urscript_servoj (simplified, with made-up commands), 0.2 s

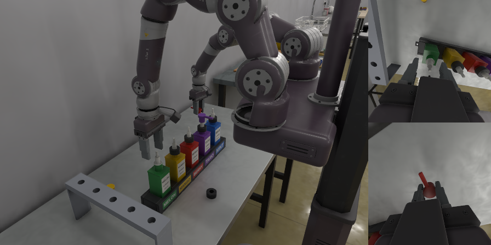R joints 17 74 20 47 0 38 -4, 547 -336 81, 1 0 -100, -23 -97 0, 30. L joints 9 21 40 104 0 15 -6, 375 236 215, 0 0 -100, 4 -100 0, 56. Torso joints 855. Base. Camera -121 768 688, 50 -73 -46, -83 -56 -3
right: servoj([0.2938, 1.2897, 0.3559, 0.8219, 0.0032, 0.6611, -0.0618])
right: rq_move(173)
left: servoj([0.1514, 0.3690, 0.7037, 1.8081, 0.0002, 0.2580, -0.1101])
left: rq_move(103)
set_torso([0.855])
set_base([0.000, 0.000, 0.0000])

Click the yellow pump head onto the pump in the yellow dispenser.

right: servoj([0.2565, 1.0893, 0.4299, 0.9820, 0.0030, 0.6373, -0.2947])
right: rq_move(254)
left: servoj([0.1732, 0.5119, 0.6533, 1.6445, -0.0025, 0.3296, -0.0160])
set_base([0.000, 0.000, 0.0001])
